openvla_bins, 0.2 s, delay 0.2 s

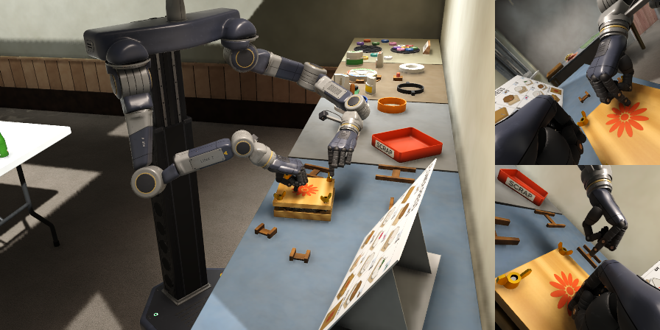R 155 74 1527, 30 85 43, 95 -29 -9, 0, tips 21 44 80, 18 42 122, 6 44 75, -10 40 66, -22 38 60. L 265 25 1514, -12 98 15, 45 -8 89, 0, tips 21 -44 80, 17 -47 124, 6 -44 74, -10 -40 67, -22 -39 60. Base. Camera 1658, -5 -90 -44

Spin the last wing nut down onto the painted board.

128 128 128 128 128 128 0 128 128 128 129 127 128 128 128 128 128 128 128 128 128 128 122 135 114 128 128 128 0 128 128 128 128 128 128 128 128 128 128 128 128 128 128 128 128 128 128
